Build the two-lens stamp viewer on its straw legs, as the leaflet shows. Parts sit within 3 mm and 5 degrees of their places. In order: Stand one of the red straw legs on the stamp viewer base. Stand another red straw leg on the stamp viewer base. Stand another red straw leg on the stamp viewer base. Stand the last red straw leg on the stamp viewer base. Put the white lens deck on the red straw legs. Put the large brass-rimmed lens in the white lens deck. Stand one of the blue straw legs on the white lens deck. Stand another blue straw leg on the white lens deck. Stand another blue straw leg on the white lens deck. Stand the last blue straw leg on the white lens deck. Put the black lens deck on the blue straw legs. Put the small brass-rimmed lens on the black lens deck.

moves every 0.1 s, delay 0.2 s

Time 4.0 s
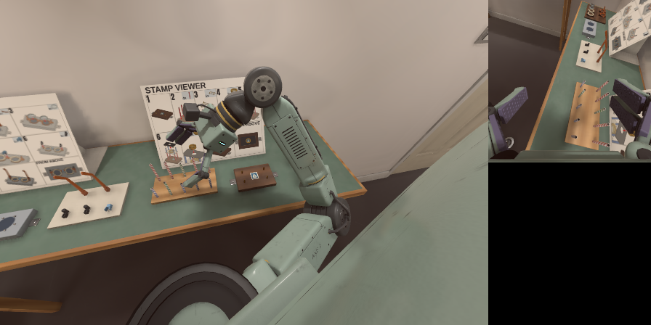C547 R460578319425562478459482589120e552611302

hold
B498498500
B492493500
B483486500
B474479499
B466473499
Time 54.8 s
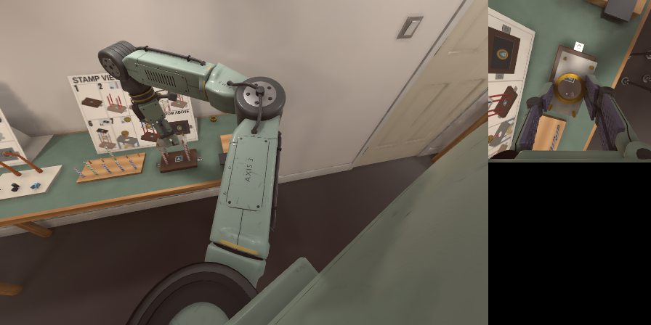C547 R431600371512599507551500414049e505550329

hold
R500502500500500500511
hold
hold
hold
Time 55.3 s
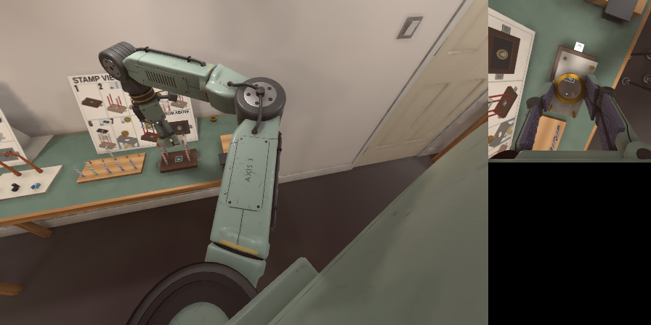C547 R431600371512599507551500414049e505550329

hold
hold
R500491500
R500476500e496486495
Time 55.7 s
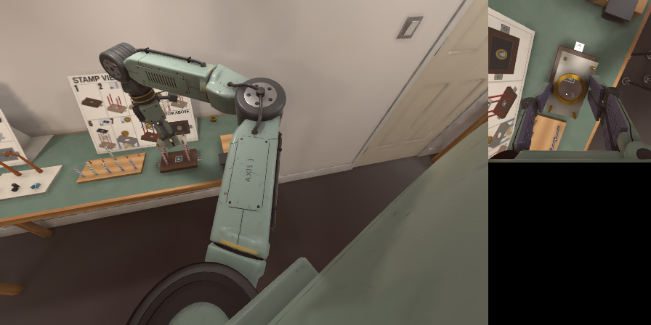C547 R431601371512599507551500414060e505550329

R500474499e495486495
R500486499
R500498500
hold
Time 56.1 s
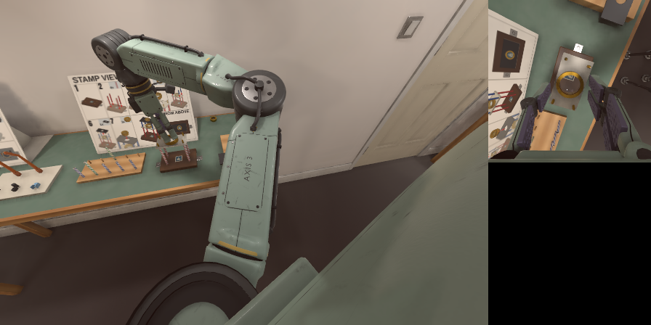C547 R431592371512599507551500414060e504546328

hold
R496496498503495498464
R492492495507490497500
R486494490509487496500
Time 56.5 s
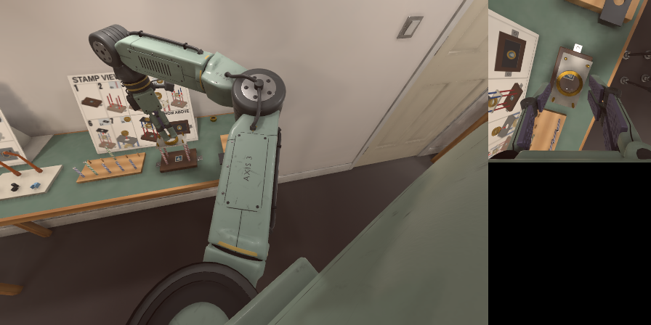C547 R431592371513599507551500414060e504545327

R482499487510485496500
R479504487510484496500
R479506487510484495500e491505504
R480507488511485495500e490507505
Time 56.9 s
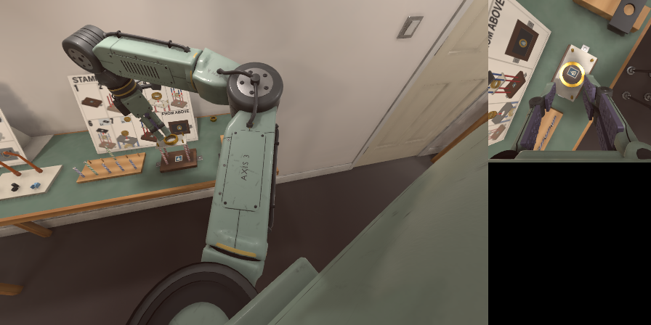C547 R425590366515596524568507427035e501542326

R480509488511484496500e491502502
R480510488510484496500e491498500
R480510488510484496500e490499501
R480511489510484495500e489510506
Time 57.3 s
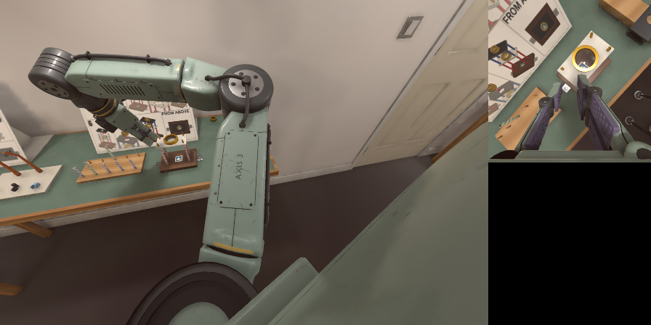C547 R416594361514590542584512447024e497544328

R481512490510484495500e489514507
R480514491511484496500
R481514492511484496500
R482515492510484496500
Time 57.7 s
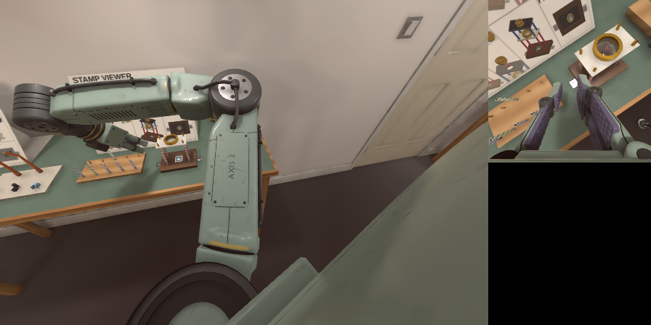C547 R407599356508581558595512471024e492548330

R483517493510484496500e492510504
R483518495510484496500e493518507
R485519498510484496500e495514505
R488521501510484496500e498509503
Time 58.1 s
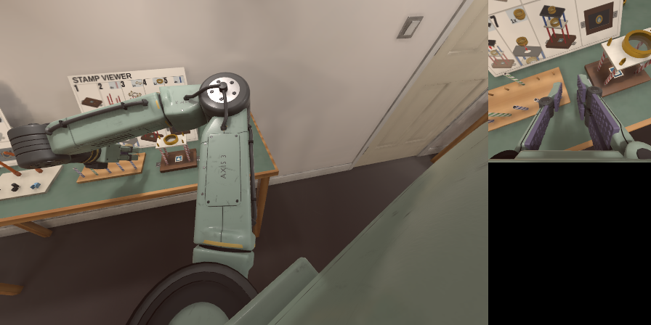C547 R399606353497570571600508496024e488552331

R491520504509486496500
R494520507507490497500
R497518507503495499500
R499511505501498500500
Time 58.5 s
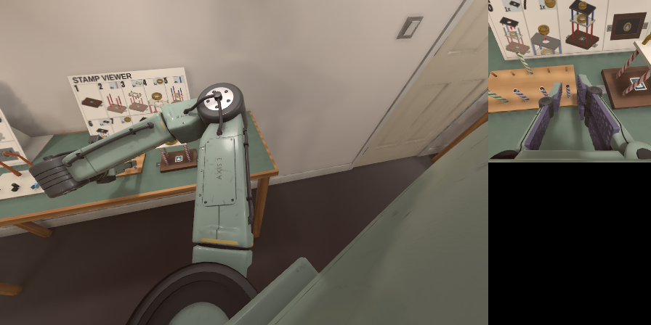C547 R394615354485560578598501518024e487555333

hold
hold
hold
R500500500500500500476
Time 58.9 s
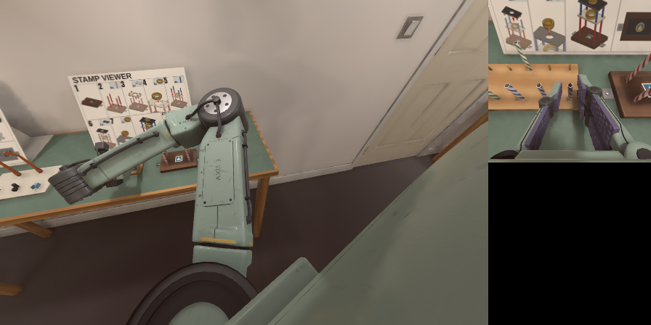C547 R394619356483559579598500521024e487557333

hold
hold
hold
hold
hold
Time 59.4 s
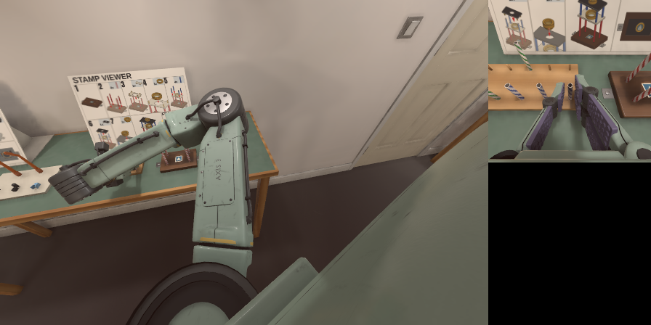C547 R394619356483559579598500522008e487557333

hold
hold
R500493500
R500482500
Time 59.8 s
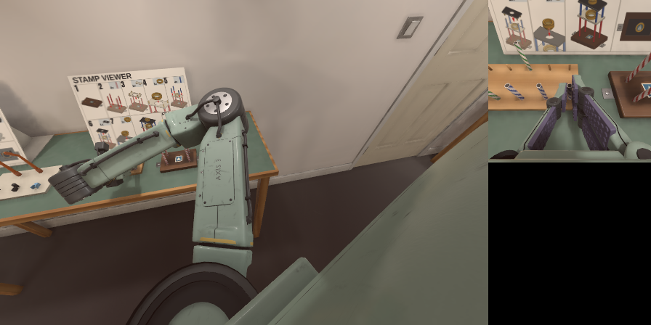C547 R394619356483559579598500521007e487557333

R507471502e514494498
R518465507e529498498
R529462514e541493494
R537463517e548498493
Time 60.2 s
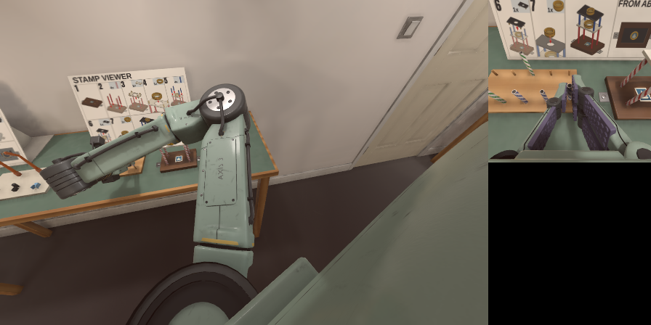C547 R396610356483559579598500522007e494554332

R541466517e549506492
R544469519
R545473520
R546475520
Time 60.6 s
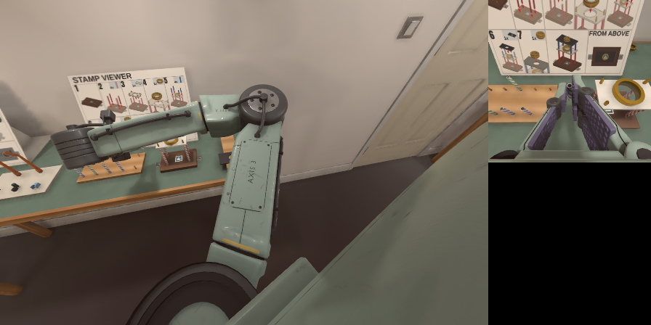C547 R412594363482559579598500522007e515554328

R546483519
R547490520
R538500517
R522512510
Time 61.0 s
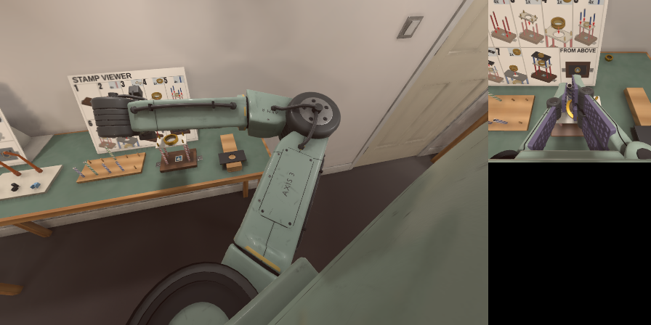C547 R432585372482559579598500522007e536556318

R509516504e509506496
R503509501
hold
hold
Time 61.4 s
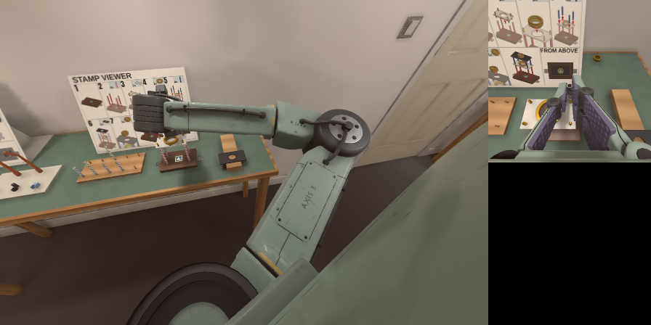C547 R441589376483558579598500522007e541559315

hold
R500505500
R500510500
R500513500
R500512500
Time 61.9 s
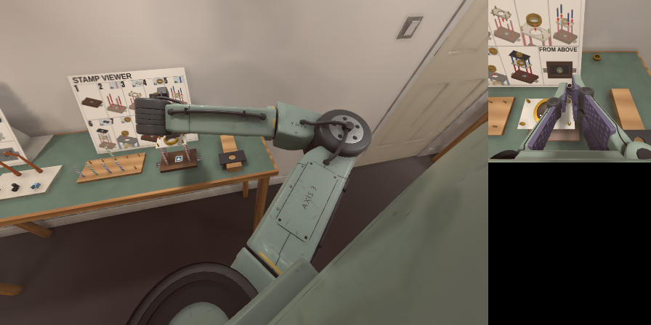C547 R441590376483559579598500521007e541559316

R500508499
hold
R500501500
hold
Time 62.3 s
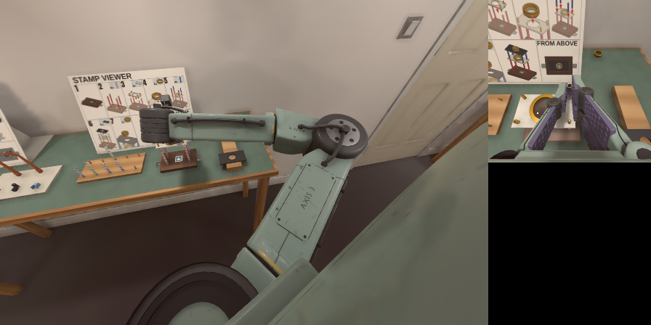C547 R441594376483558579598500521007e542562316

R500501500500500500517
R500501500
hold
hold
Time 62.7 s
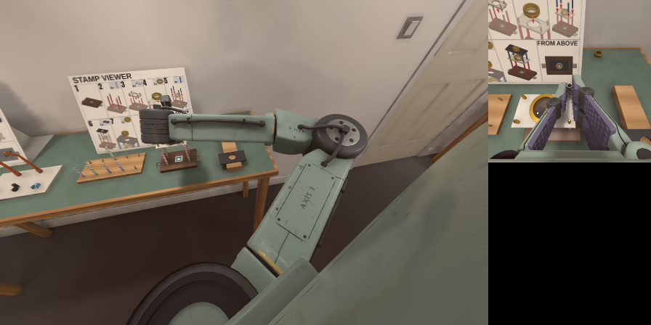C547 R441595376483558579598500521012e542562316

hold
hold
R500498499
R500490494
R498483488
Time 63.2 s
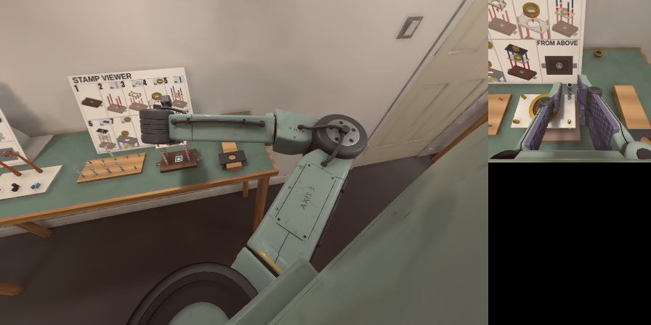C547 R441594376483558579598500521024e542562316

R483485483
R466492481
R455500480e455484522
R450505480
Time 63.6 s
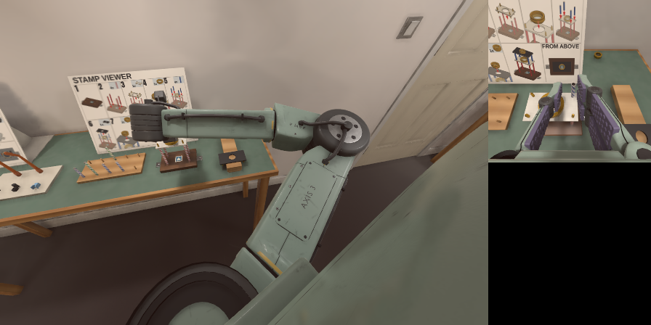C547 R438589371482558579598500522024e539559317

R447508480
R448512481
R449516482
R450519483
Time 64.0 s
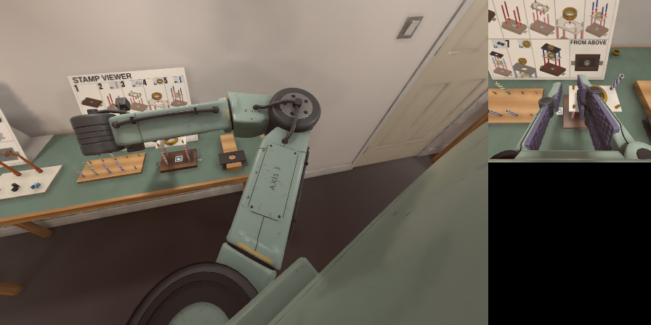C547 R414591361483558579598500521024e511553329

R451524483
R455529486
R464537490e458516504
R472543494e468519503
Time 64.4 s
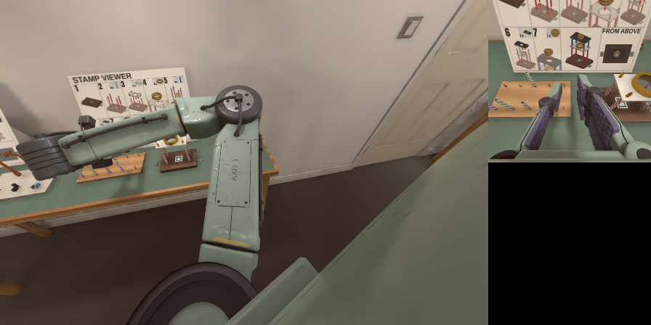C547 R393600354483558579598500521024e487558333

R485536501
R494527505
R499514505
hold
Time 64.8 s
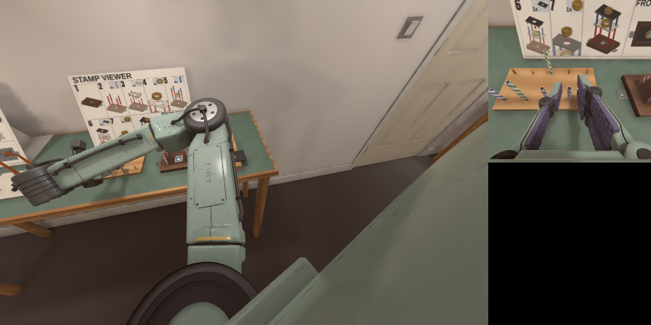C547 R383616353483558580598500521024e477565334

hold
hold
R501500500500500500476
hold
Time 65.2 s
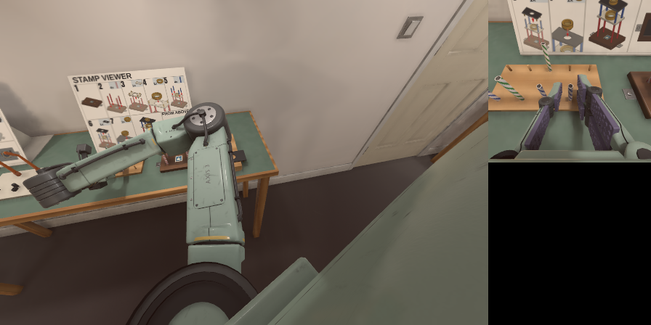C547 R383619354483558579598500521024e477566334

hold
hold
hold
hold
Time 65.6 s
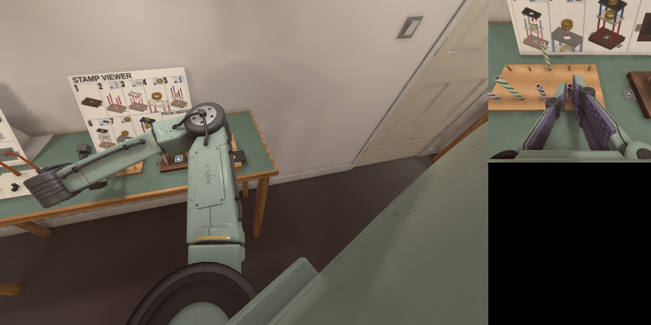C547 R383619354483558579598500521007e477566334

hold
hold
R500494500
R500483500
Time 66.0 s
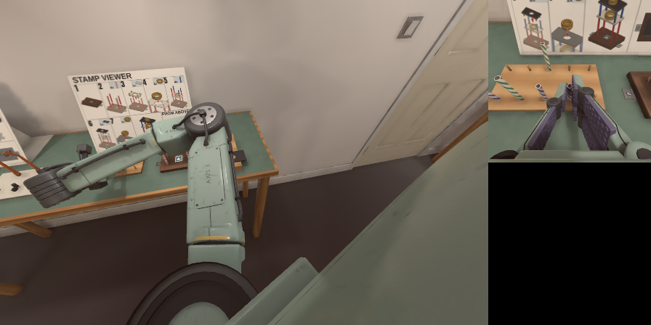C547 R383619354483558579598500521007e477566334

R506472501
R515463503
R526462506
R536466508e541480495
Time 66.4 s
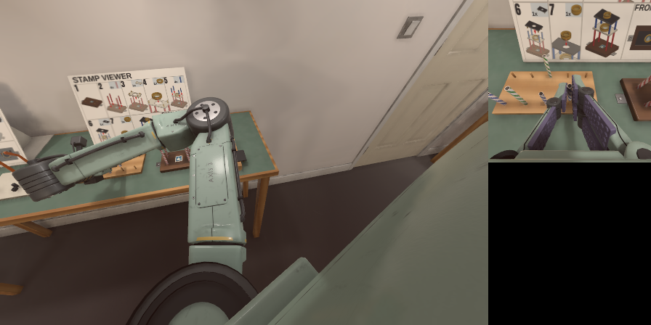C547 R386607354482558579598500522007e482560334

R543470509e548481492
R546474510
R548477511
R548480510
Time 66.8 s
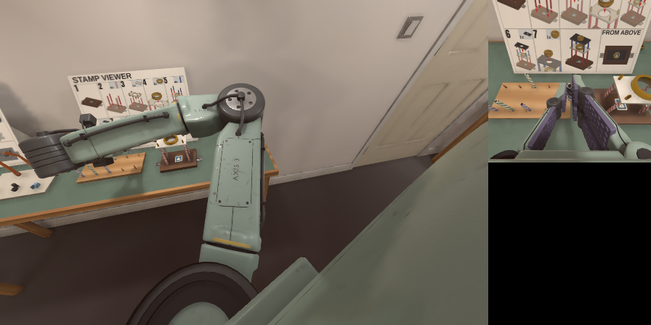C547 R401595357482558579598500522007e496554332

R551482511
R551486511
R551490511
R551495511e552508472
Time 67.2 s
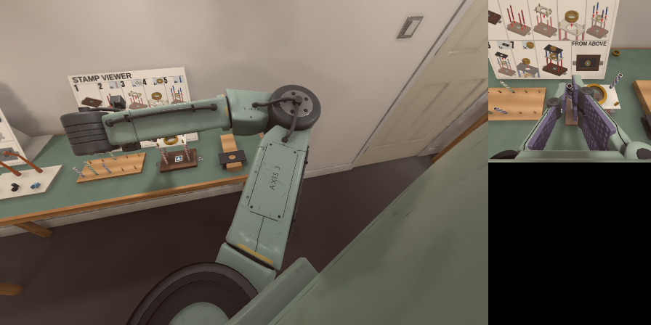C547 R425586362482558579598500522007e526553323

R541503508
R525512505
R511513503
R504508501
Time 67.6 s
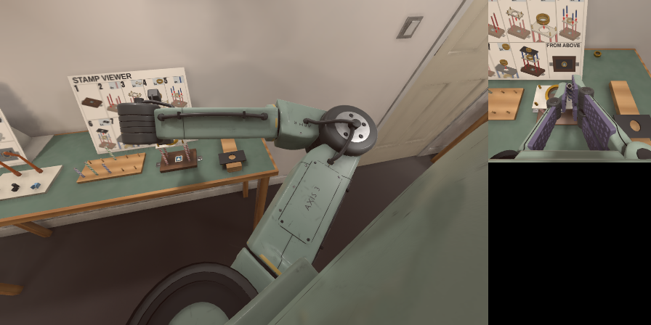C547 R442587366482558579598500522007e543558313

hold
hold
hold
R499505501
R500510501
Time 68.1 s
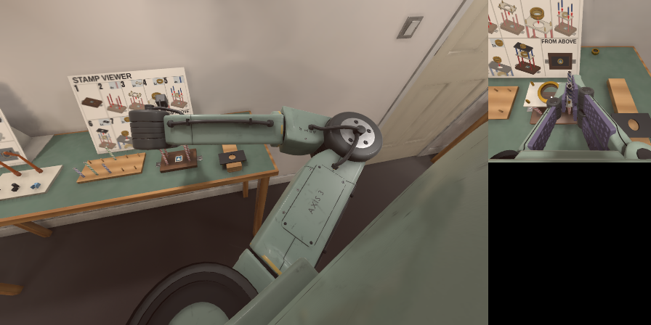C547 R443589366483558579598500521007e544559313

R500513500
R500512500
R500508500
hold
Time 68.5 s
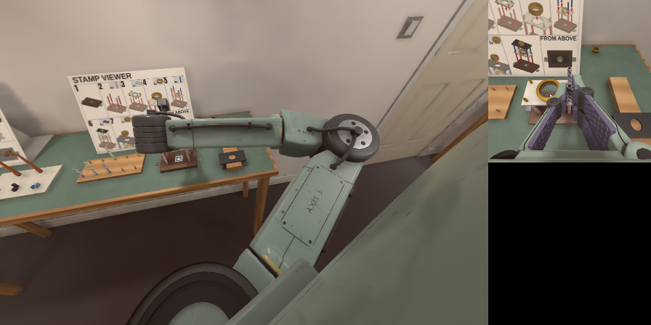C547 R443593366483558579598500521007e544561314

R500501499
hold
R500501500500500500517
hold
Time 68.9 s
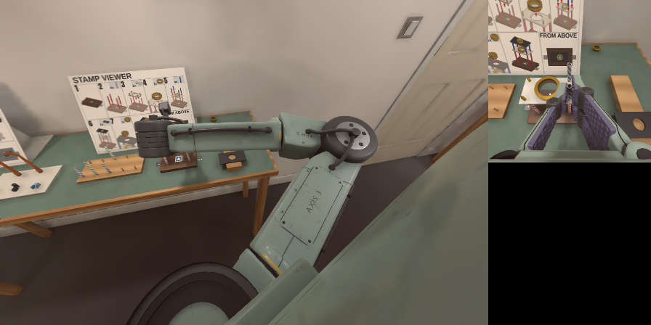C547 R443594366483558580598500521007e544561314

hold
hold
hold
hold
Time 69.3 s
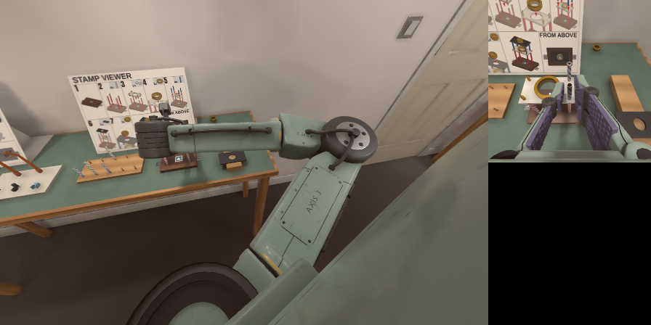C547 R443595366483558580598500521024e544561314

R500498499
R500490494
R499482488
R486485484
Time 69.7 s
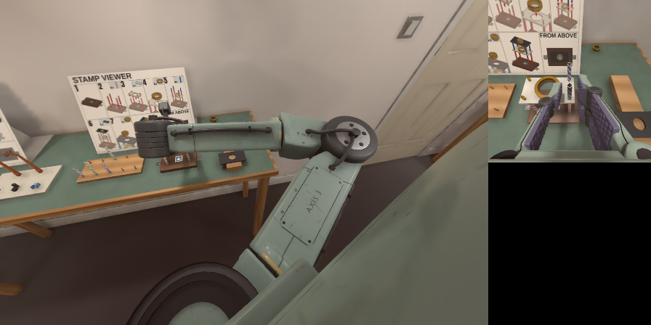C547 R443593365483558580598500521024e544561313

R470493484
R457502485e454483525
R451508485
R450512486
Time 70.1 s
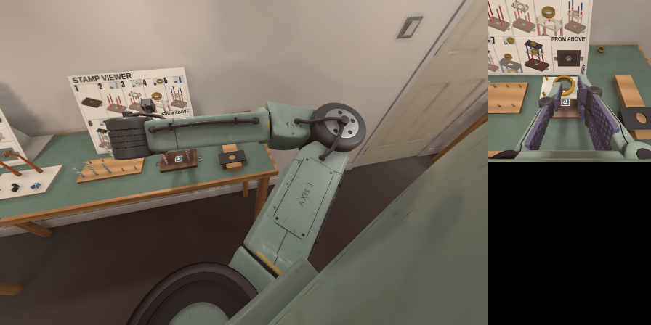C547 R432589358483558580598500521024e533554320

R448515488
R448516490
R450517490
R450519491
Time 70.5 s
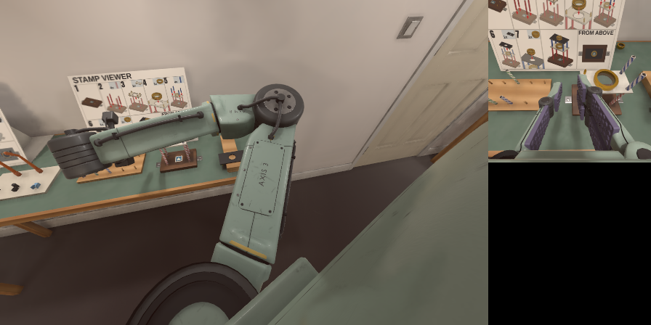C547 R410595353483558580598500521024e507553330

R449521491
R451522493e446510502
R452524494e450512500
R457526498e456515498
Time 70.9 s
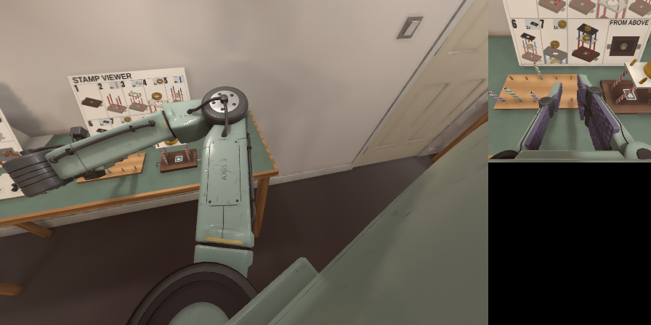C547 R388604349483558580598500521024e482557333

R464528502
R477526506
R490522508
R499512506
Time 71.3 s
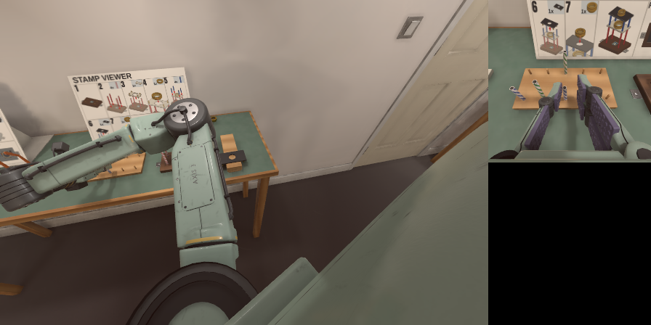C547 R372615350483558580598500521024e466564332

R500504502
R500501500
hold
R501500500500500500476
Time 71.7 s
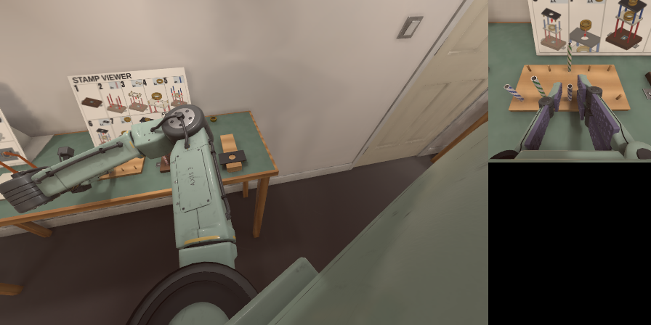C547 R372619351483558580598500521024e466566332

hold
hold
hold
hold
hold
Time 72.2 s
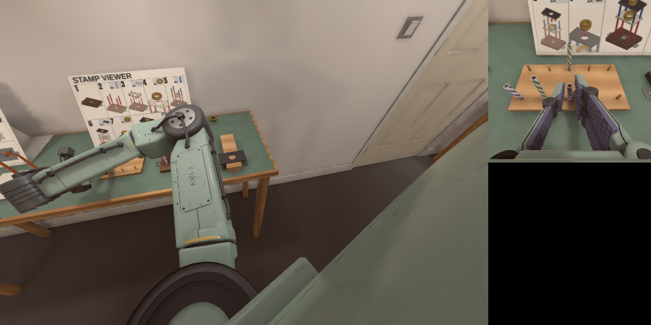C547 R372619351483558580598500521008e466566332

hold
hold
R500498500
R500489500
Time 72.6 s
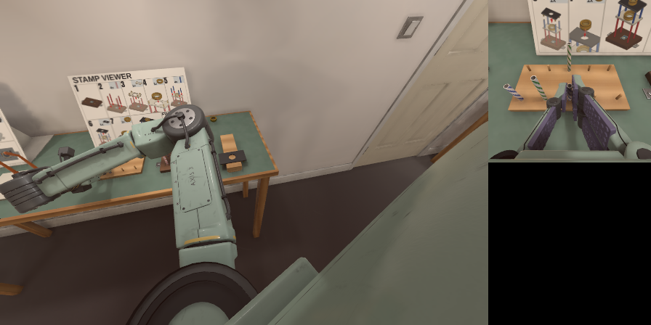C547 R372619351483558580598500521007e466566332

R502479501
R512474506
R524473511
R535473515
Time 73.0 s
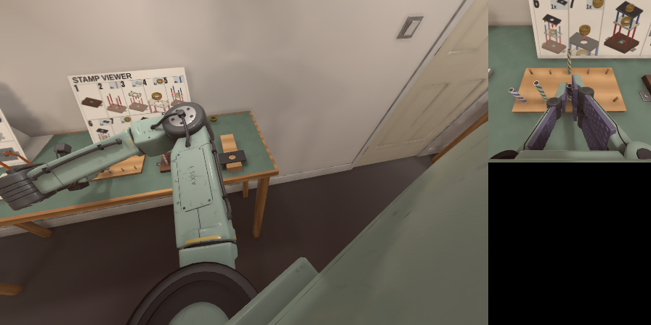C547 R372614351483558580598500521007e467564332

R541474517e546482500
R543476519e549483497
R545477519e551487495
R545478520e551490492
